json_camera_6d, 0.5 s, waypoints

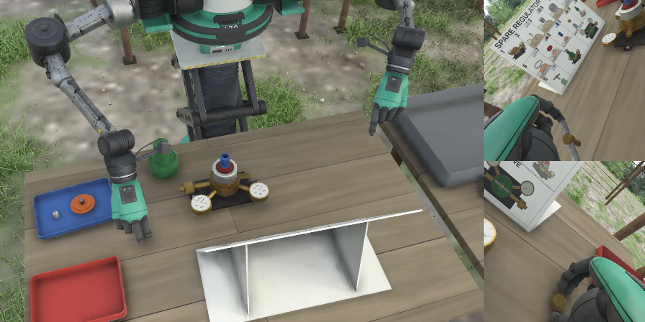R -242 159 1111, -3 64 77, 28 74 -61, 33, tips 15 23 124, 24 71 125, 7 71 125, -10 40 66, -21 40 59. L 349 -105 1205, -4 64 77, 32 -72 61, 43, tips 15 -8 125, 15 -85 125, 6 -45 63, -10 -43 56, -22 -42 51. Base. Camera 982, 4 -64 -76
{"right": {"position": [-0.242, 0.159, 1.111], "rotation": [0.958, -0.197, 0.207, 0.284, 0.742, -0.607], "gripper": 0.033, "thumb": [0.015, 0.023, 0.124], "index": [0.024, 0.071, 0.125], "middle": [0.007, 0.071, 0.125], "ring": [-0.010, 0.040, 0.066], "little": [-0.021, 0.040, 0.059]}, "left": {"position": [0.349, -0.105, 1.205], "rotation": [-0.947, -0.271, 0.172, 0.318, -0.722, 0.615], "gripper": 0.043, "thumb": [0.015, -0.008, 0.125], "index": [0.015, -0.085, 0.125], "middle": [0.006, -0.045, 0.063], "ring": [-0.010, -0.043, 0.056], "little": [-0.022, -0.042, 0.051]}, "base": [0.000, 0.000, 0.000]}

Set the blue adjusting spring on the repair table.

{"right": {"position": [-0.223, 0.065, 1.013], "rotation": [0.958, -0.197, 0.208, 0.284, 0.741, -0.608], "gripper": 0.034, "thumb": [0.015, 0.022, 0.124], "index": [0.024, 0.072, 0.125], "middle": [0.007, 0.071, 0.125], "ring": [-0.010, 0.040, 0.066], "little": [-0.021, 0.039, 0.060]}, "left": {"position": [0.349, -0.106, 1.205], "rotation": [-0.947, -0.271, 0.172, 0.318, -0.722, 0.615], "gripper": 0.028, "thumb": [0.016, -0.021, 0.124], "index": [0.016, -0.073, 0.125], "middle": [0.006, -0.045, 0.063], "ring": [-0.011, -0.044, 0.055], "little": [-0.021, -0.041, 0.051]}, "base": [0.000, 0.000, 0.000]}
